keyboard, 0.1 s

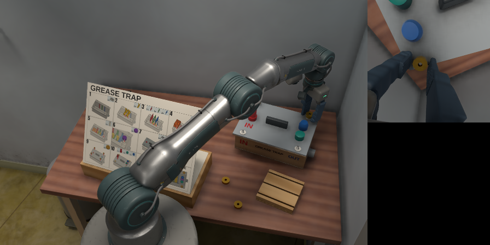R 398 1058 1054, 0 100 0, -51 0 86, 35. Base. Camera 1197, -4 72 69, 100 6 0

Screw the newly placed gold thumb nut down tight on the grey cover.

> a2 r1 s3 q12
